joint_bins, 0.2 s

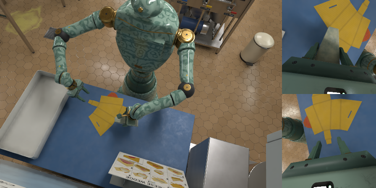R joints 67 57 -72 91 -102 83 -88, 482 -256 114, -1 50 -86, 100 1 -1, 52. L joints 86 22 -97 76 -103 69 -40, 543 41 101, 4 -37 -93, -95 -30 8, 65. Torso joints 373. Base. Camera 911 184 1292, -44 -8 -90, -31 95 7

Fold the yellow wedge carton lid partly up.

128 128 128 128 128 128 128 120 117 121 136 123 136 115 105 132 128 128 128 128
